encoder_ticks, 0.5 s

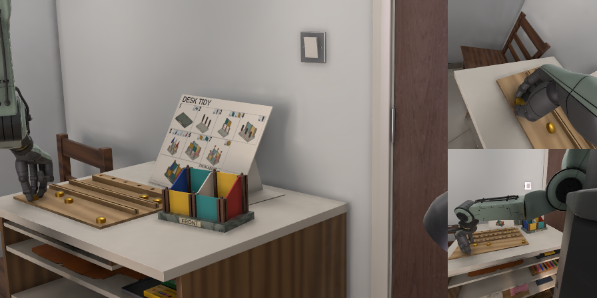R joints -102 14 72 -22 -55 39, 8 586 27, 0 0 -100, 33 94 0, 18, tips 19 35 149, 31 72 150, 8 73 149, -13 49 79. Torso joints 811. Base. Camera 451 -1491 581, 6 98 -21, 100 -6 -4
893,2208,2862,1796,1427,2488,18,19,35,149,31,72,150,8,73,149,-13,49,79,811,0,0,2048

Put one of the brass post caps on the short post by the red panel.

893,2203,2881,1800,1411,2480,1,21,54,143,30,64,147,7,65,147,-13,49,73,811,0,0,2048
